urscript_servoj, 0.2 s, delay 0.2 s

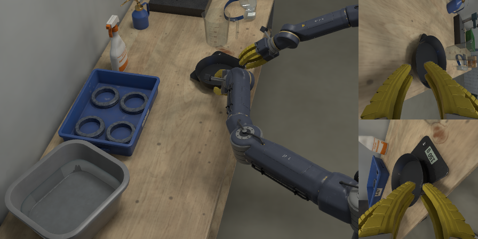R joints 96 64 -121 89 -103 18 -101, 728 -476 78, 72 24 -66, -47 -53 -71, 15. L joints 76 -15 -88 51 -147 52 97, 757 -313 79, 59 -46 -66, 27 -66 70, 30. Camera 15 1159 1554, 38 -59 -71, -86 -50 -5
servoj([1.6805, 1.1202, -2.1166, 1.5481, -1.7930, 0.3197, -1.7624]) # right
rq_move(220) # right
servoj([1.3249, -0.2535, -1.5441, 0.8881, -2.5673, 0.9016, 1.6904]) # left
rq_move(186) # left

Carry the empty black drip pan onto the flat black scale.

servoj([1.8163, 1.2843, -2.1030, 1.7960, -1.9765, 0.5032, -1.6909]) # right
rq_move(86) # right
servoj([1.4168, -0.0698, -1.5652, 1.3204, -2.6776, 1.1278, 1.8420]) # left
rq_move(86) # left
